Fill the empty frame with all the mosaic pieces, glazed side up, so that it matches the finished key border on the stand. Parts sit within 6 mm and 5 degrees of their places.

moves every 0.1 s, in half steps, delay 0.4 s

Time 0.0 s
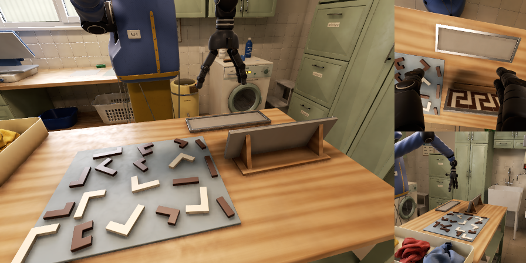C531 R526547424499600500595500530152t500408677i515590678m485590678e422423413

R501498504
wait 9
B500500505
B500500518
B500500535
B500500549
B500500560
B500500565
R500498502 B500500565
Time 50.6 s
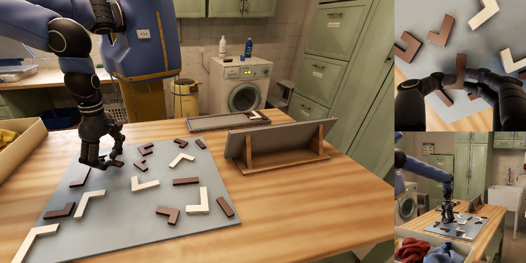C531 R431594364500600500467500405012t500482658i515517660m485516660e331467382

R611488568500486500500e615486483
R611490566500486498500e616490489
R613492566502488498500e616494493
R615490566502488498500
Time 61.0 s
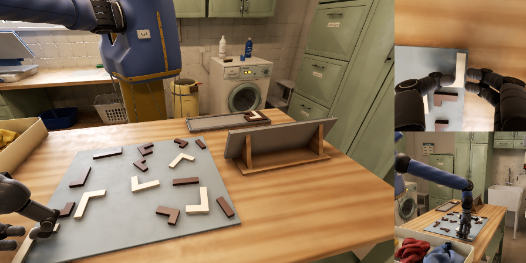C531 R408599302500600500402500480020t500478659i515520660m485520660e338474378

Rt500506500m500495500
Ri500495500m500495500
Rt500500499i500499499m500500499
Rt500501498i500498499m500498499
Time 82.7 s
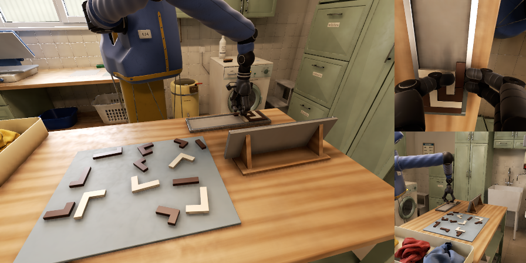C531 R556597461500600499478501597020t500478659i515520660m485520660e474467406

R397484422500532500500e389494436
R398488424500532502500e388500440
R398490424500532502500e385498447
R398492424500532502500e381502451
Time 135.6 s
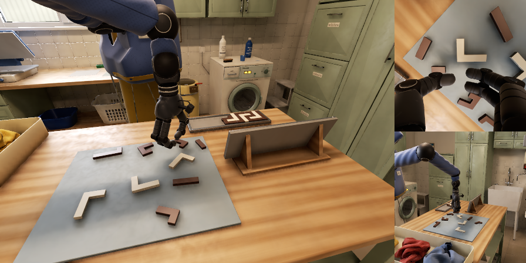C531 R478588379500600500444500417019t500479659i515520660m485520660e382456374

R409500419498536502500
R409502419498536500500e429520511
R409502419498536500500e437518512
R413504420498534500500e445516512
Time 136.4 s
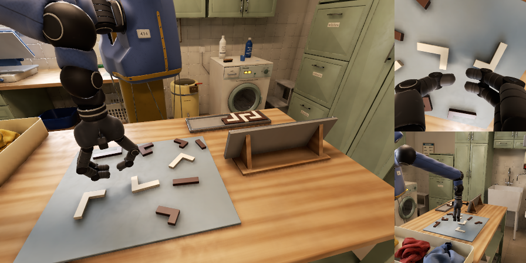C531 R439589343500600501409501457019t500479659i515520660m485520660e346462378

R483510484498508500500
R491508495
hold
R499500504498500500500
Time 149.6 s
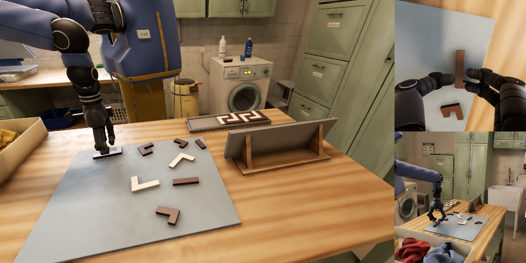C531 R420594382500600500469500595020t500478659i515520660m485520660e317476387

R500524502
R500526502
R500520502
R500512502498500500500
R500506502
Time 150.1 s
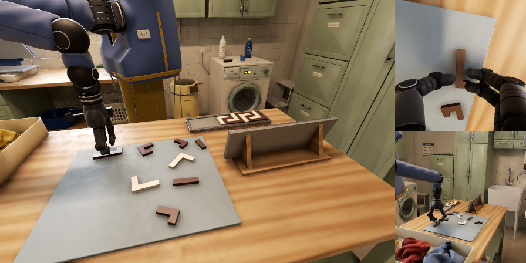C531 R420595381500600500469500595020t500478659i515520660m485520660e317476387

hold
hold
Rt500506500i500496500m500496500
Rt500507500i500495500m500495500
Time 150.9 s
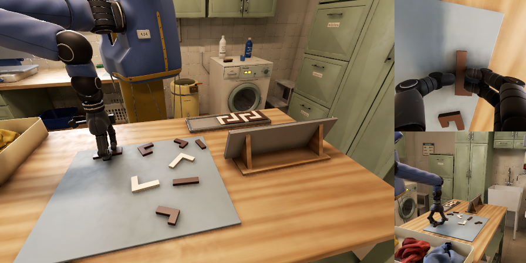C531 R420601381500600499469501595016t500480659i515519660m485519660e319479386

Rt500503498
hold
Rm500498500
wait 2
R502492502
R505486503500498500500e502488500
R513476506500482500500e508484497
R526466510500462500500t500504499i500497499m500497499
R546464521500444502500t500504498
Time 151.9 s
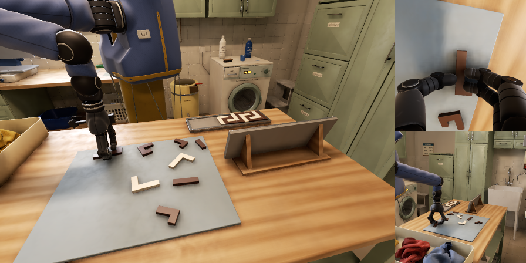C531 R420600381500600499469501595012t500482658i515517660m485517660e319478386

R570464532500432502500t500505498i500496498m500496498
R590470545500428500500e588470468
R603474555500426500500e604468466
R607480563500426500500e615474469
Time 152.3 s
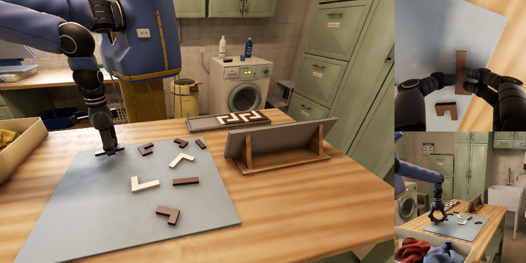C531 R424596382500600500451500587012t500482659i515517660m485517660e321475385

R605484567500428500500e617480472
R605486569500426500500e622480478
R604490571500426500500e625484483
R602494574502428500500e622488490
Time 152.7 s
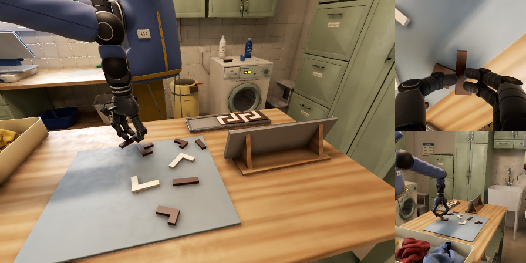C531 R443590392499600500413500549012t500482659i515517660m485517660e340469378

R602494574502428500500e623492496
R602494574502428498500e620492502
R600494574502428498500e621490510
R598496576500426498500e619492514
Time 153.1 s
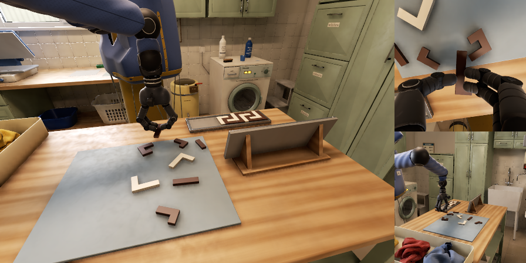C531 R466588407499600499400499496012t500482659i515517660m485517660e369464373

R599498578500426498500e623494522
R599500578502426500500e622496528
R599500578502426500500e620498534
R599504578500426498500e617500539
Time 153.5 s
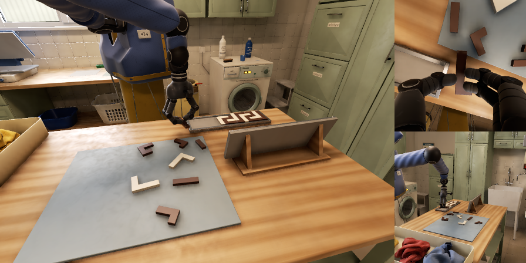C531 R488588422499600500417499444012t500482659i515517660m485517660e398460374

R594506575500428498500e612500544
R585510568502428500500e597504542
R571510556502430500500e579502539
R551514543500446498500
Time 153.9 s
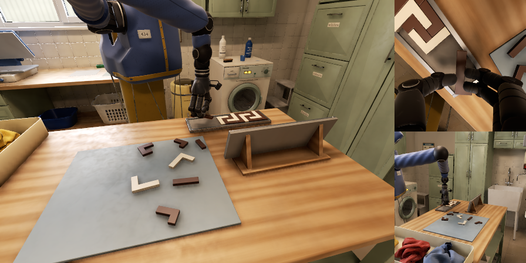C531 R509588439499600500459500409012t500482659i515517660m485517660e426458380

R535514529500464498500
R519514515500482498500
R509512507
hold
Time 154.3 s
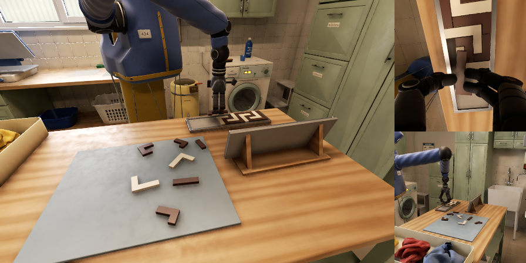C531 R526591452498600501510501401012t500482659i515517660m485517660e449458390

R501500504
hold
hold
hold
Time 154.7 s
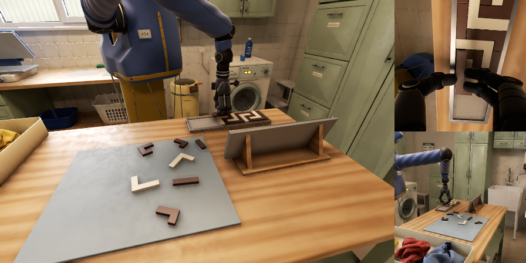C531 R530595454499600500522501402012t500482659i515517660m485517660e455459394

hold
R498498502
hold
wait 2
R501502506500498502500
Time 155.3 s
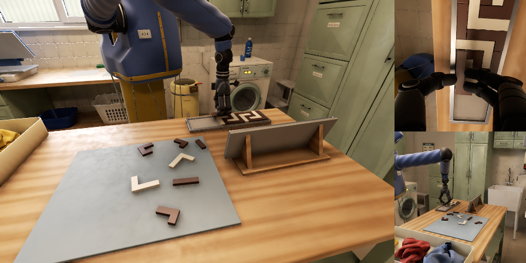C531 R530595455500600500522500402012t500482659i515517660m485517660e455459393

R501506508
R501508506500500502500
R500508502
R502506502
R504504501
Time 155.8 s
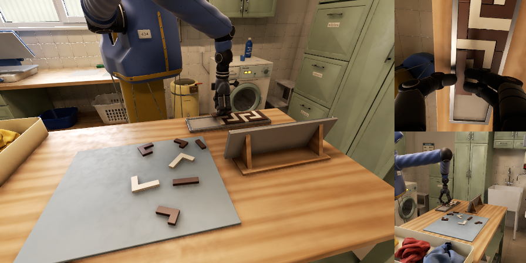C531 R530595455499600501523501403012t500482659i515517660m485517660e455460394

R502504502
R500506502
hold
hold
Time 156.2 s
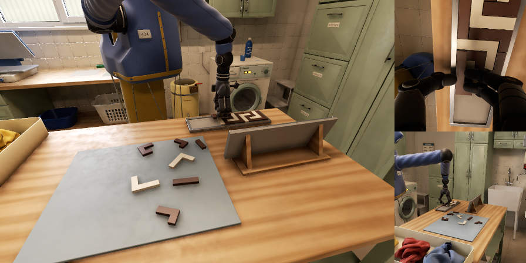C531 R530597455498600501522501403012t500482659i515517660m485517660e456461394

hold
Rt500502499i500498499m500498499
Rt500499500i500499500m500499500
Rt500498500i500502500m500502500
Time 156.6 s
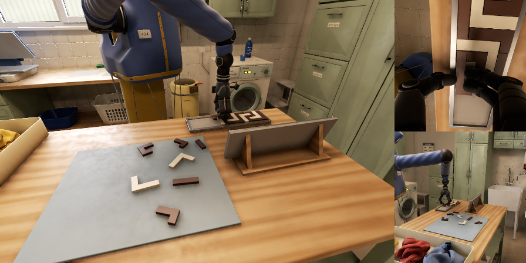C531 R530598455498600501522501403012t500482659i515517660m485517660e457462394

Rt500497500i500503500m500503500
Rt500497500
hold
Ri500501500m500501500
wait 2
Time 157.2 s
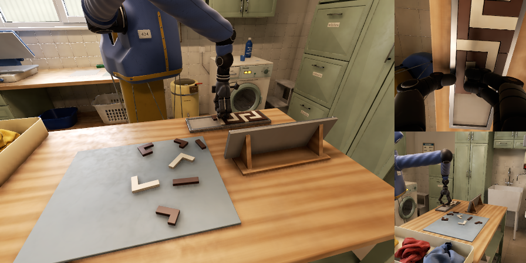C531 R530598455498600501522501403016t500480659i515518660m485518660e457462394

hold
R500490502
R498482500500504500500
R493476493500522500500
R483472484500544500500
R473472472500564500500
R468474462500578500500e445506468
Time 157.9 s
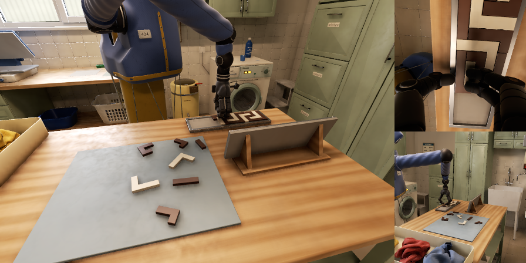C531 R530597455498600501522501402019t500479659i515520660m485520660e457462394

R466480461500586502500e443506468
R463484459500586502500
R463488459500586502500
R463488459500586500500
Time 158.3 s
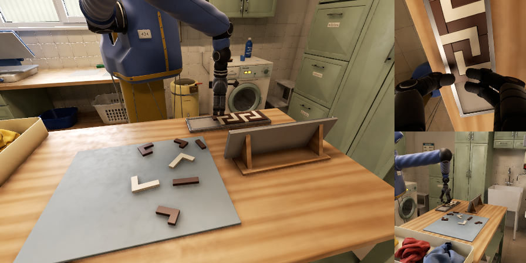C531 R526592450499600501485501401019t500479659i515520660m485520660e450461390

R463492457500586500500e437514473
R463494459500586502500e449480485
R463494459500586502500e452476489
R465492459498586502500e447496484
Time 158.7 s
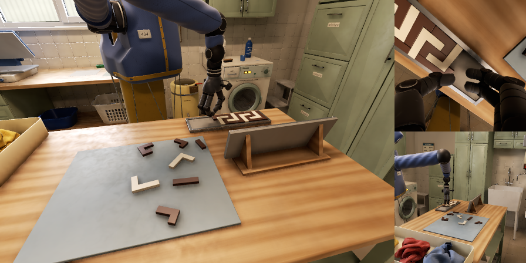C531 R518589441500600502428501430019t500479659i515520660m485520660e437463383

R463496457498586502500e440514479
R463498455500586500500e438518481
R461498457500586500500
R461498459500586502500e452498491
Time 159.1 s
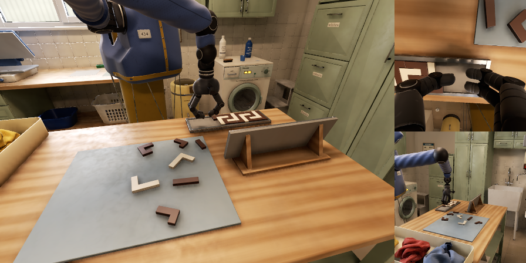C531 R510588431500600502401501487019t500479659i515520660m485520660e425461379

R464500461498586502500e457480494
R465500459498586502500e457490494
R463502459500586502500e448512490
R461504457500588502500e446524488
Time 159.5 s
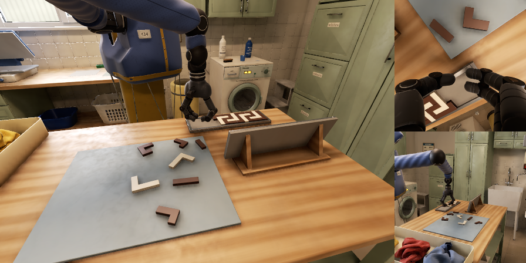C531 R502588421501600502413500550019t500479659i515520660m485520660e412464375

R463508457498586502500e450524489
R465508459498586502500e456522492
R471510466498586502500e463520494
R476512473498582500500e476492500
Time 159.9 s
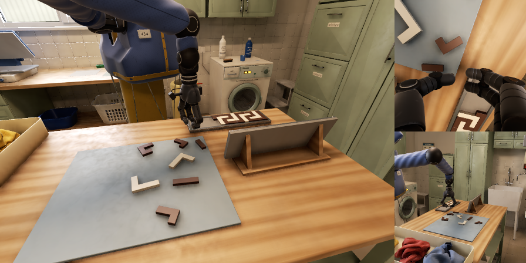C531 R494588412501600501461499592019t500479659i515520660m485520660e402462374

R483514482498564500500e488484502
R490510489498542500500
R495508497500522502500
R498506500
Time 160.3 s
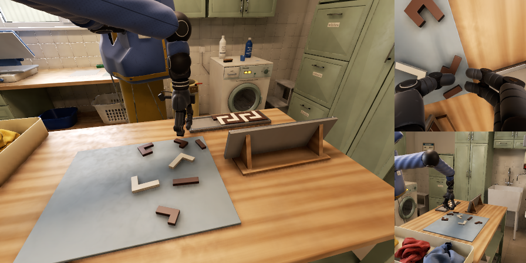C531 R487591403500600500524500597019t500479659i515520660m485520660e392466372

hold
R500498502
hold
hold
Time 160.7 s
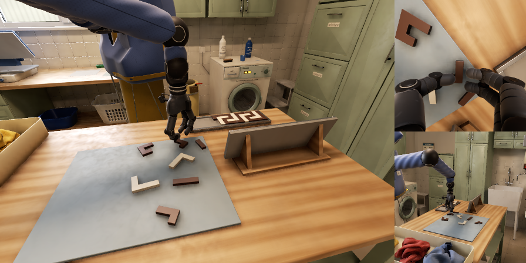C531 R485594400499600500550501587019t500478659i515520660m485520660e391465372

R498512502
R498524502500500498500
R498526502
R500520502
R501514504
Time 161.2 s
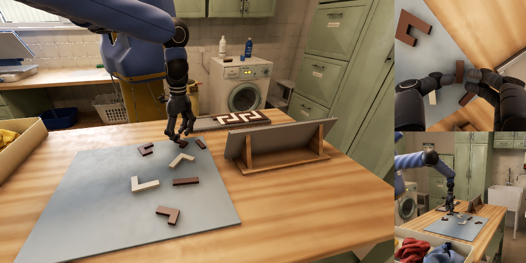C531 R485594400499600500550501587019t500479659i515520660m485520660e391465372

R501506504
hold
R500498502
Rt500506500i500495500m500495500
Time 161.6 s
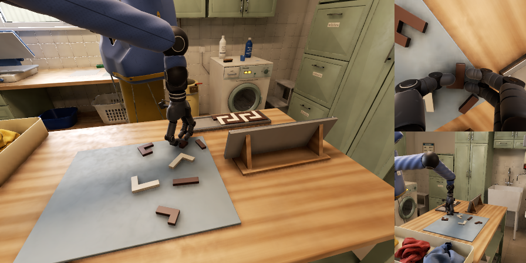C531 R485600400500600500550500587019t500479659i515520660m485520660e391469372

hold
Ri500495500m500495500
Rt500500499i500499500m500499500
Rt500502497i500498498m500498498
Rt500503497
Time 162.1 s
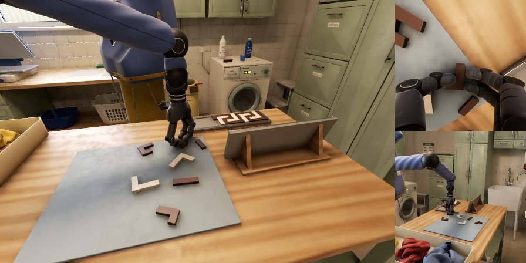C531 R485601400500600500550500587015t500481659i515518660m485518660e391470371

Rt500504498i500497498m500497498
Rt500503499
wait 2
R501494504
R503486504t500504498i500497499m500497499
R505474507498508500500
R512464514498518500500t500505498i500496499m500496499
R527458528500528500500e523478505
